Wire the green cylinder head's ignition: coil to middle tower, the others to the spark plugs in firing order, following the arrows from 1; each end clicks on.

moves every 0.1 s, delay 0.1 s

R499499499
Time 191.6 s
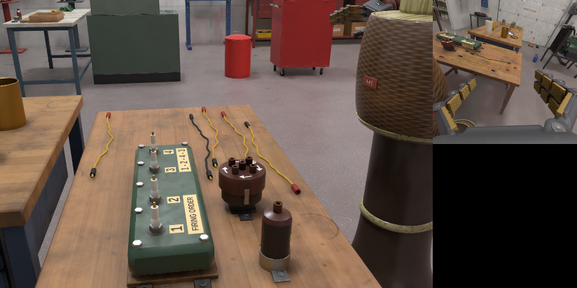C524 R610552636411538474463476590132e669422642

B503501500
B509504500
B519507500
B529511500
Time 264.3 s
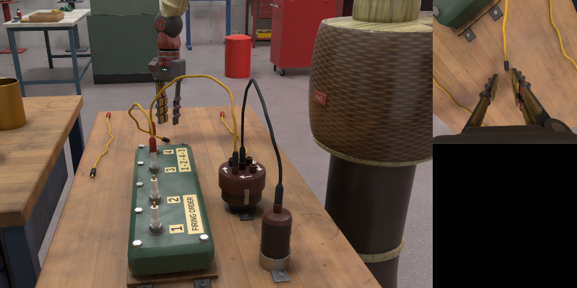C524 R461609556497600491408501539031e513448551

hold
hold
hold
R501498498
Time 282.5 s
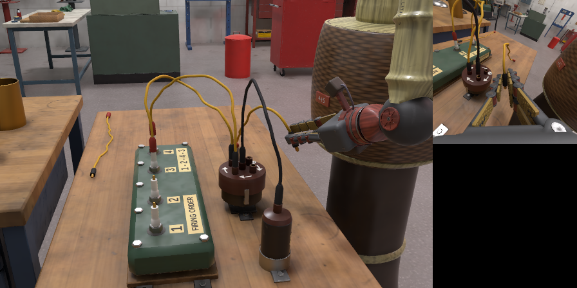C524 R541584453450540577574473562012e582456434

R470503495498476525500
R471504501496478521500
R473505505496483516500
R478505508498490509500
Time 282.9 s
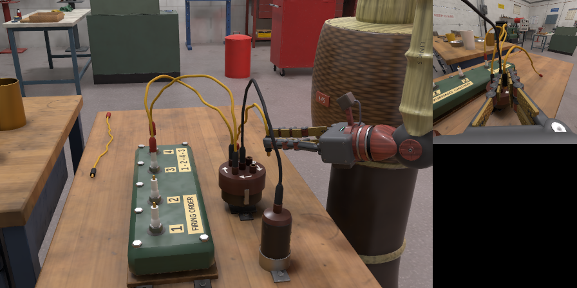C524 R529586452420521557557496582012e588467432

R484505508
R492502505
hold
hold
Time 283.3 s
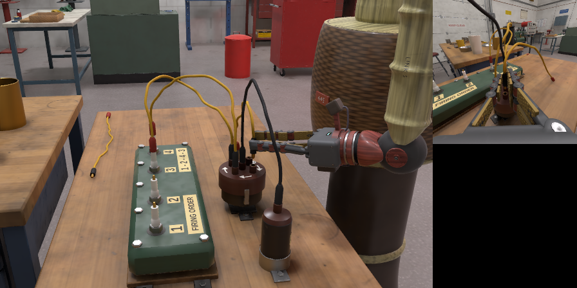C524 R523588454416518552553500585012e585472433

hold
hold
R499498502
hold
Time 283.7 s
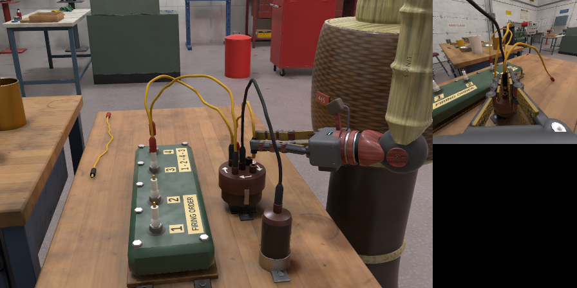C524 R524588454416518552553500585012e585472433

hold
hold
R501504500
R502509500
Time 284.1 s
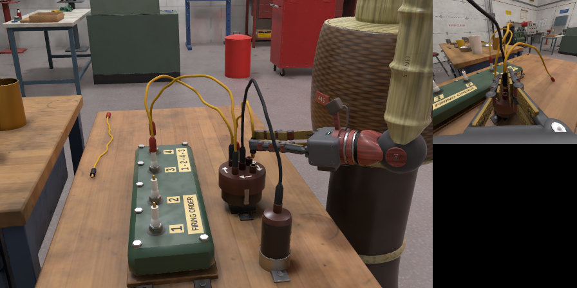C524 R523588454416518552553500585012e585472433

R501510500
R501507500
R500506501499500499500
R501507502
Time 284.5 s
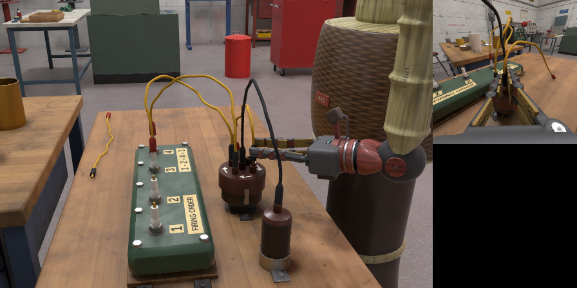C524 R524593453416517552553500585012e585476432

R501512501
R501517501
R500514501
R500511502
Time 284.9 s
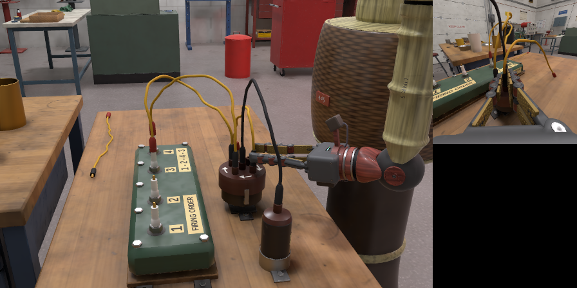C524 R524596453416515552553500585012e585481431

hold
hold
R500503502
R500497502
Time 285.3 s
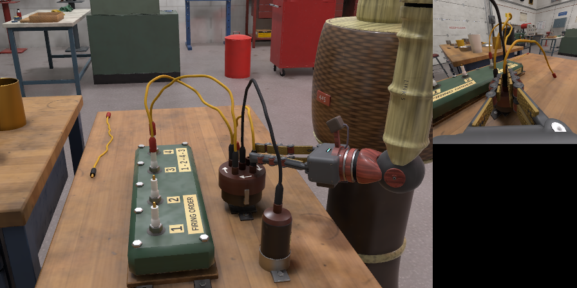C524 R524596453416515552553500585012e584482431

R500496502
hold
hold
R501497501500500501512
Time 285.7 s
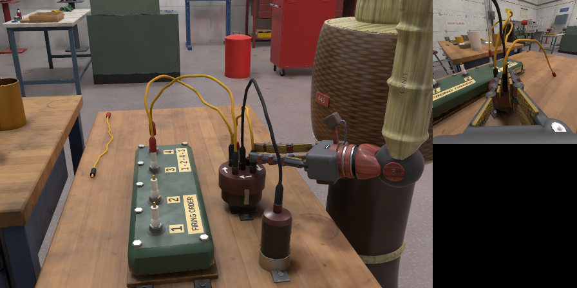C524 R523595453417519552553500585012e584479432

R501497501500500501500
hold
hold
hold
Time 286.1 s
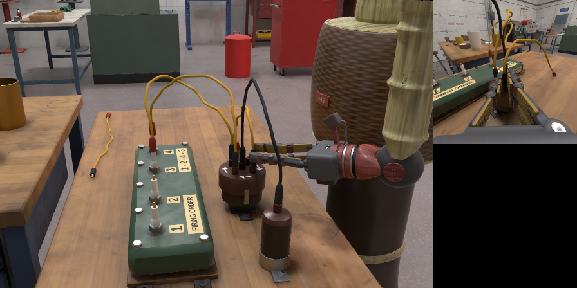C524 R523595453417518552553500585012e584479432

hold
hold
hold
hold
hold
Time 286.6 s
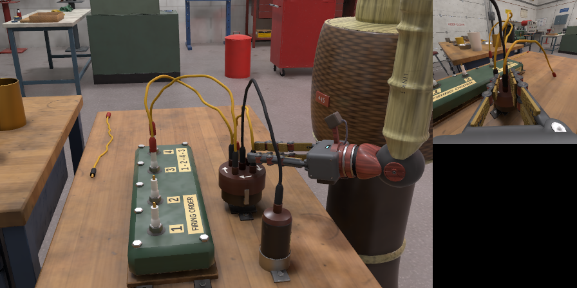C524 R523595453417518552553500585024e584479432

R510494498
R520488496499502499500
R530481498497512495500
R534477506494523491510
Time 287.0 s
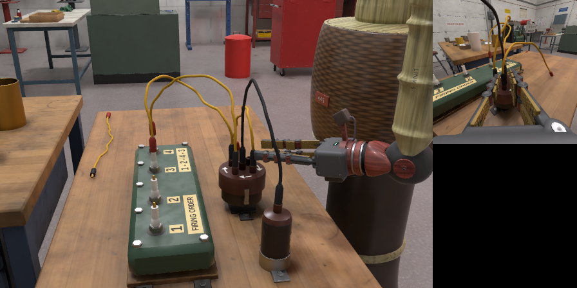C524 R529592452418519554555500584024e588476431

R533475515491533488500
R529476525489538487500
R523478532487541489500
R519481535485542491500
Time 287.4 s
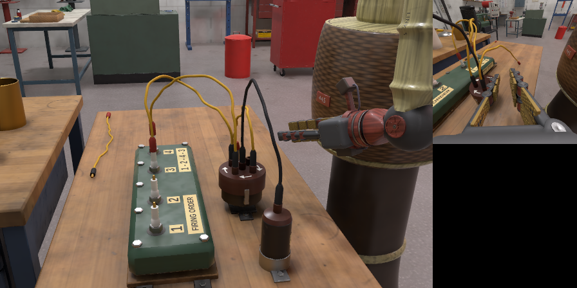C524 R541583458453539579586497552025e584458434

R516485538484542493500
R513487539484542495500
R511489540485543498500
R508490541486543500500
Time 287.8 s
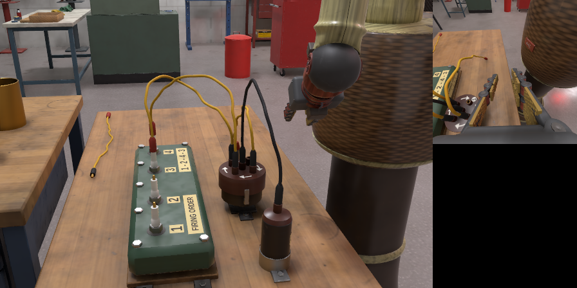C524 R547578473505560580600495498034e565440449

R505493542486542503500
R503495542487542505500
R502498542489542507500
R500500541490542508500
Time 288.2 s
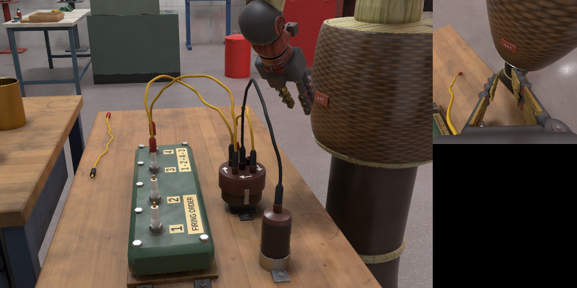C524 R548576492545576547577493437034e545425482

R498502540492541510500
R496503539494541511500
R494505538497541511500
R492507537499541511500e494494560
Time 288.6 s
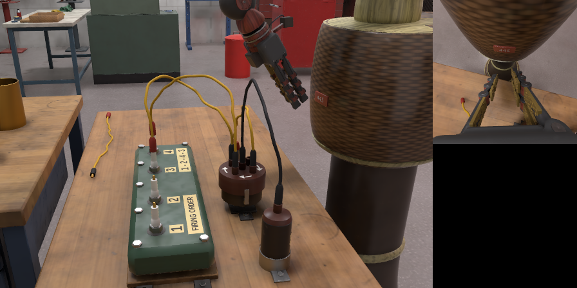C524 R546577506551585513536492407034e541419504

R490509535501541510500e497496556
R488511534502541510500e500499551
R486513532504541510500
R484514531505542509500
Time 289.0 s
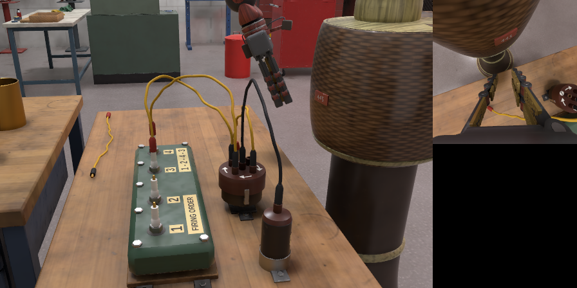C524 R541582521538592486478494403034e540417528

R482516529507542507500
R480518528507542506500
R478520526508541504500
R476522525508542503500
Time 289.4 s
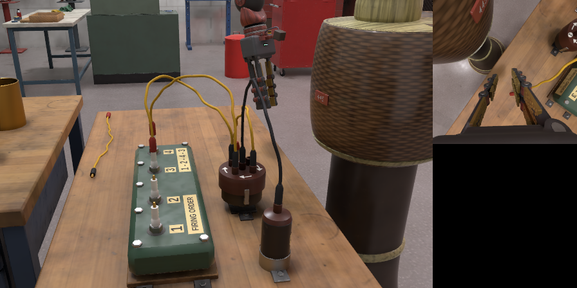C524 R533589534517596477426496433034e542420544

R473525524508542502500
R472529523508541501500
R474531519507537500500
R478531513505532500500
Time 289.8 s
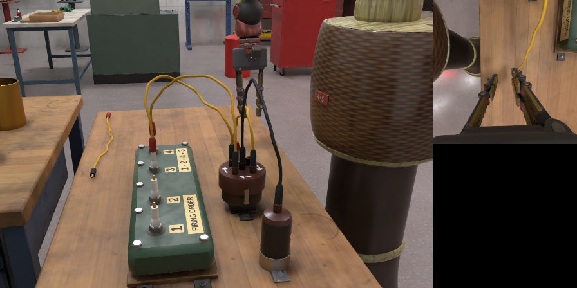C524 R522601544503598481401500485034e539428552

R485526506504523500500
R493520501503515500500
R497510498501507501500
hold
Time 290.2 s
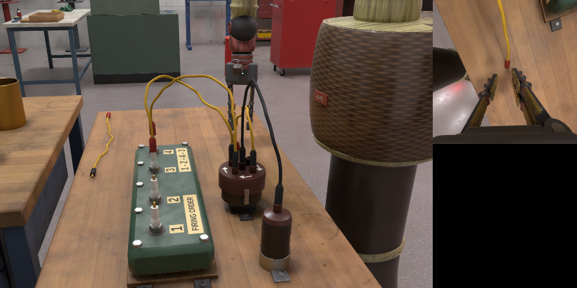C524 R516611548499599485401501516034e534439553

hold
hold
hold
hold
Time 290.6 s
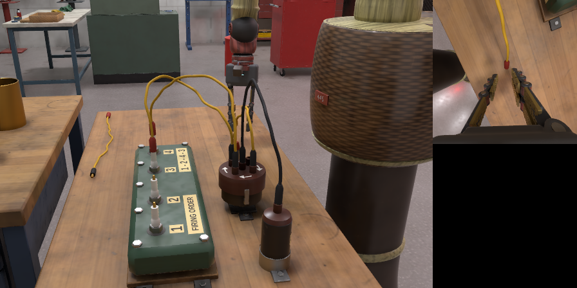C524 R516611547498599485401500516034e535440553

R501499498
R501499496
hold
hold
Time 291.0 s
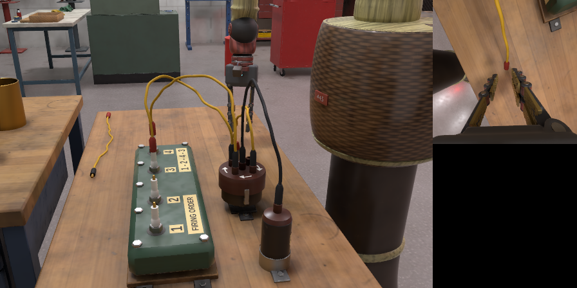C524 R516611546498599485401500516034e535440552

hold
R500504495499502500500
R497510489497504501500
R496517486495505501500
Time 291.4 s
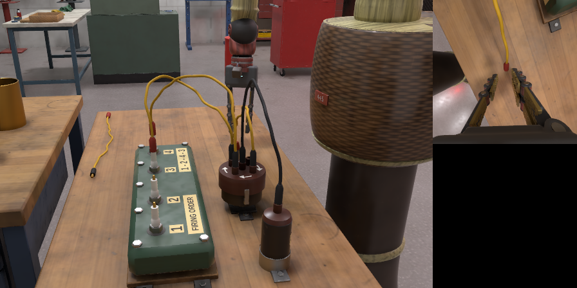C524 R515613545498599484402500518034e535441552

R496520488495506502500
R499520492496504501500
R500516496
R500512498
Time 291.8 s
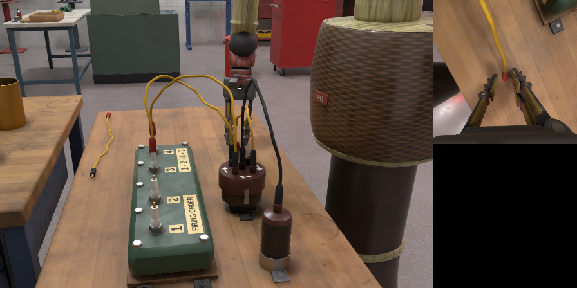C524 R513621541495598478403501524034e535450551

R501509498
hold
hold
R504501498500500500466
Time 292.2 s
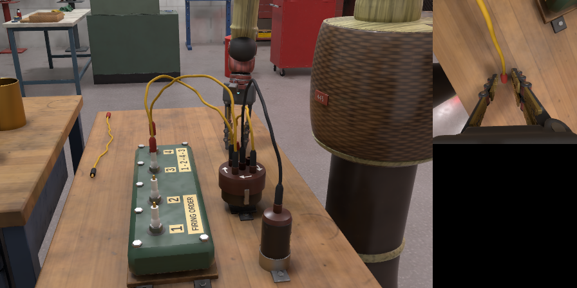C524 R513624541494598479403500524034e535454551

R504500498
hold
hold
hold
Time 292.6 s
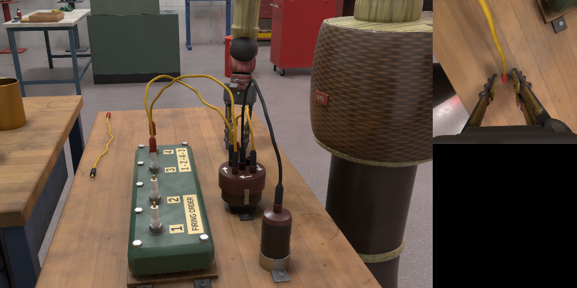C524 R513624541494598479403499524032e536454550

hold
hold
R503499499
hold
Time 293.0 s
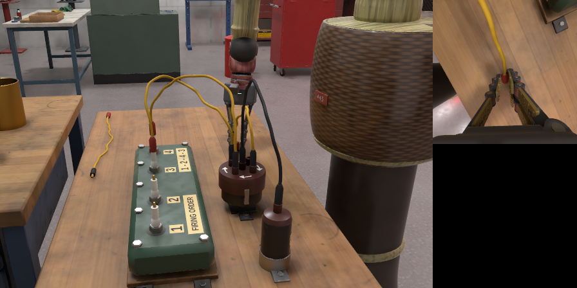C524 R514624541494598479403500524015e536454550

hold
hold
R501489499
R501477498
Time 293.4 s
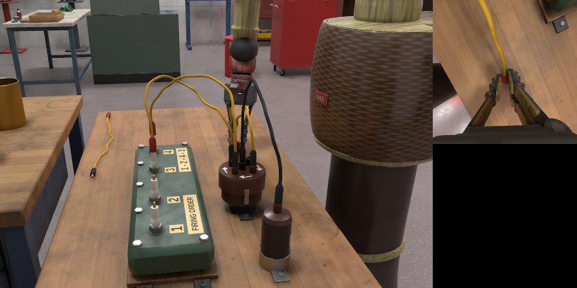C524 R514624541495598479403500524014e536454550

R497462497499499501500
R496452494497497502500
R492444490495495503500
R490440485494493503500
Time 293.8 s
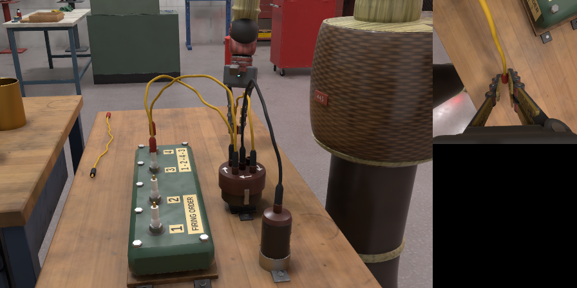C524 R512608539493597476402498522014e539441549

R487439480492491503500
R486440477491490502500
R485442473491489502500
R484443470491489502500
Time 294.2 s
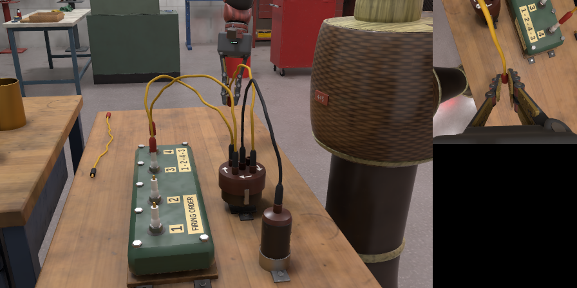C524 R507584531492594466401495510014e545422546

R485445466490488502500
R486447463489487502500
R486449460489487501500
R485452458489486500500
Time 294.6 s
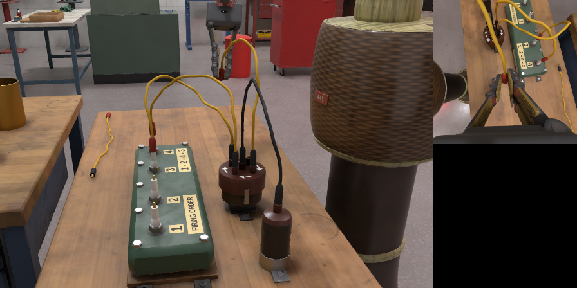C524 R501562517496588454400492494014e551409541

R484455454490485499500
R482459452490485498500
R480463449490485498500
R478468447491485497500
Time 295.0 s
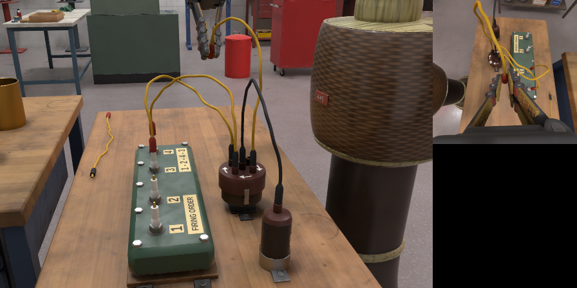C524 R493543495510581442404492472014e550404532

R475476446492485497500
R472485445492485496500
R468494445493485496500
R466502446494486496500
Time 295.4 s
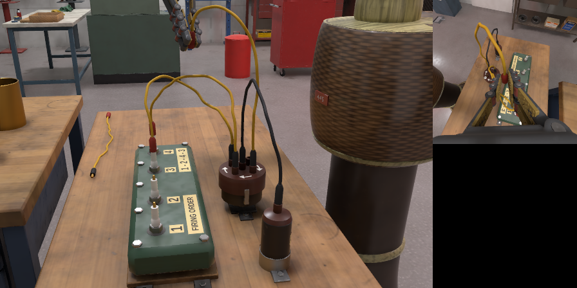C524 R483537476526575439411494455014e542409525

R466511449495487496500
R467519451495487496500
R470527456496488496500
R474534461497489496500
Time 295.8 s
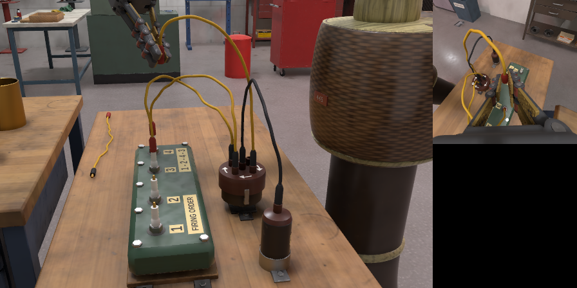C524 R469542455543569442422497438014e524426513

R481542468497491496500
R488549473498491497500
R497556479498493498500
R505559485499496499500
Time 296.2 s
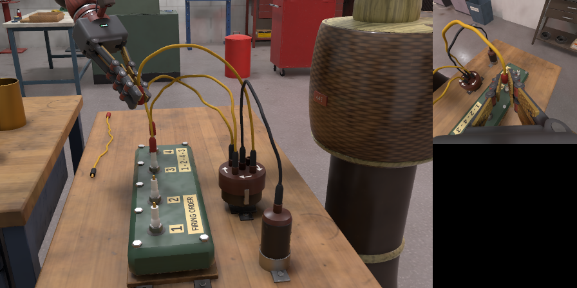C524 R461560441555565448432500427014e510452503

R511556490
R514549492500500500500
R512537494
R509525496
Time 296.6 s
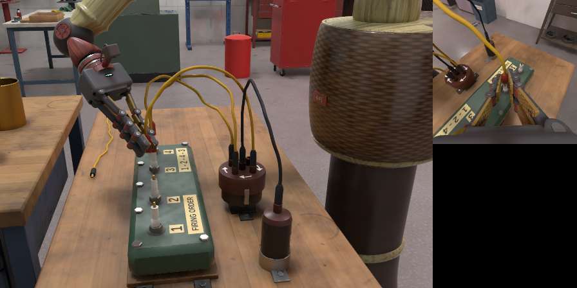C524 R465582437558564449434501425014e506471498

R505512498
R503504500
hold
hold
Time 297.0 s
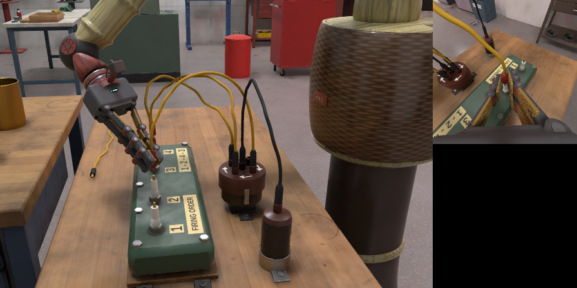C524 R467588436557564449433500426014e506476496

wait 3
R501497503
hold
hold
R502498502
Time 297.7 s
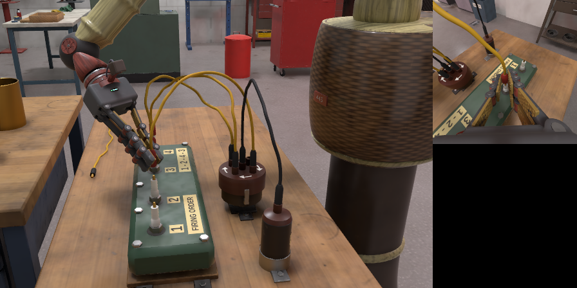C524 R467588436557564449433500426014e506476497

hold
hold
R501504501
R502509501499500501500
R502511501
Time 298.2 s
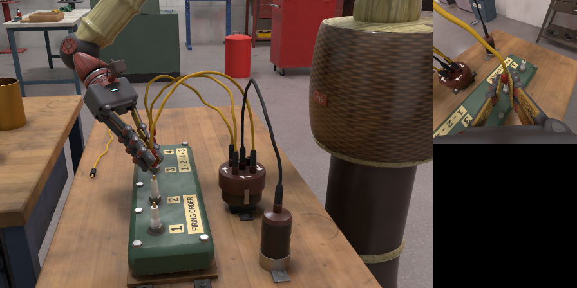C524 R467589436557564449433501425014e506478497

R501506501
R501504501
R502505501
R502509501
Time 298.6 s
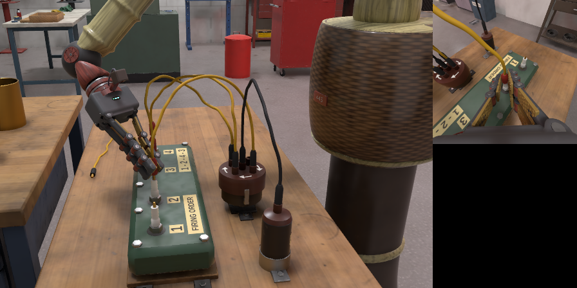C524 R467592436557564449433499425014e506479497

R501512501
R502515502
R502520502
R502520502
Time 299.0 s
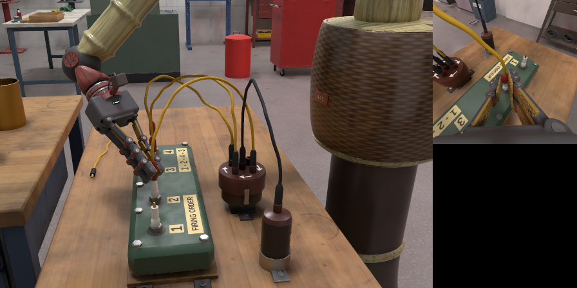C524 R467594436557563448434499425014e505484497

hold
hold
R502507502
R502498502
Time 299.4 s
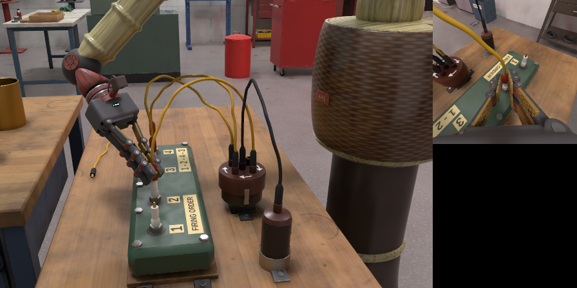C524 R467595436558563448434499425014e505487497

R502496502
hold
hold
R502496502501500501513
